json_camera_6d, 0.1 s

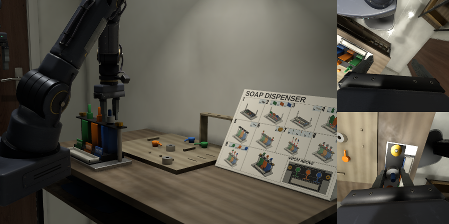R -210 20 1415, 0 99 16, -60 12 -79, 43. L -642 -168 1436, -1 99 16, -93 -6 37, 110. Base. Camera 1192, 0 -99 -16
{"right": {"position": [-0.210, 0.020, 1.415], "rotation": [0.796, 0.098, -0.597, -0.605, 0.125, -0.786], "gripper": 0.043}, "left": {"position": [-0.642, -0.168, 1.436], "rotation": [-0.373, 0.145, -0.916, -0.928, -0.064, 0.367], "gripper": 0.110}, "base": [0.000, 0.000, 0.000]}

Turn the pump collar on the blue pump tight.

{"right": {"position": [-0.211, 0.020, 1.415], "rotation": [0.984, 0.031, -0.175, -0.178, 0.156, -0.972], "gripper": 0.043}, "left": {"position": [-0.642, -0.168, 1.436], "rotation": [-0.373, 0.146, -0.916, -0.928, -0.065, 0.367], "gripper": 0.110}, "base": [0.000, 0.000, 0.000]}
